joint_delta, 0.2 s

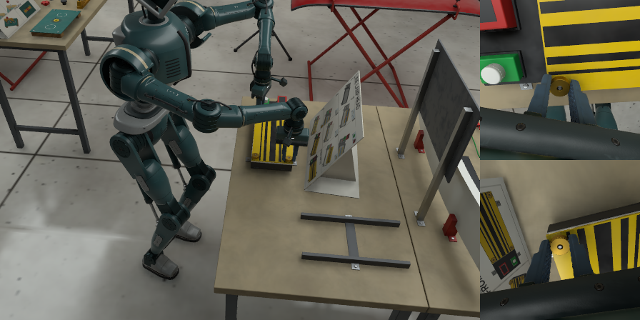R joints 81 8 -88 53 -97 85 118, 581 -57 69, -1 0 -100, -96 -29 1, 25. L joints 98 50 -115 121 -95 71 -108, 375 191 67, 0 -1 -100, 2 -100 1, 25. Torso joints 427. Base. Camera 858 -1243 1092, -28 70 -66, 92 39 3

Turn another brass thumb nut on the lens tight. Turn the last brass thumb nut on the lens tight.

R499499499497500501505491 L500500500500500500490491 B500500500
